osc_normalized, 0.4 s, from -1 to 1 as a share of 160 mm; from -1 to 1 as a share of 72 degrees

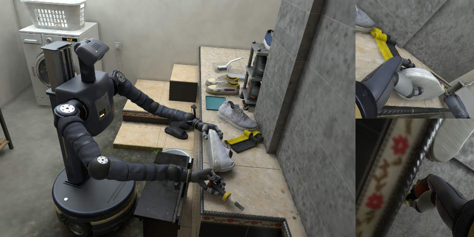R 809 -233 710, 87 -47 -15, 49 86 12, 17, tips 16 31 124, 23 63 125, 6 63 124, -10 42 56, -22 42 51. L 714 102 742, 40 -91 -8, -92 -40 -3, 53, tips 15 -12 124, 21 -78 125, 4 -82 125, -12 -79 121, -27 -77 109. Base. Camera 827 -1069 1564, -22 82 -53, 95 30 6

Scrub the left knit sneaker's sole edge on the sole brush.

[-0.109, 0.047, 0.210, 0.320, -0.026, -0.054, 0.95, 0.000, 0.041, -0.018, -0.002, -0.012, -0.005, 0.001, -0.019, -0.002, 0.001, 0.007, -0.008, 0.000, 0.000, 0.000, 0.000, 0.000, 0.000, 0.000, 0.000, 0.000, 0.20, 0.000, 0.000, 0.000, 0.000, 0.000, 0.000, 0.000, 0.000, 0.000, 0.000, 0.000, 0.000, 0.000, 0.000, 0.000, 0.000, 0.000, 0.000]
